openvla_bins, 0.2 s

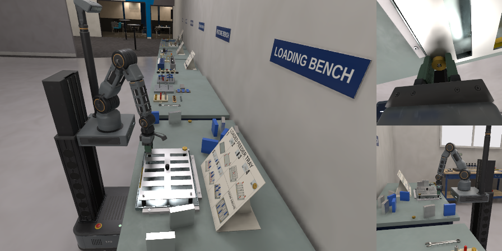R -237 138 1233, -4 88 47, -7 47 -88, 27. Base. Camera 779, 4 -88 -47

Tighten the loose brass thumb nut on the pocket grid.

128 128 128 128 129 128 117 128 128 128
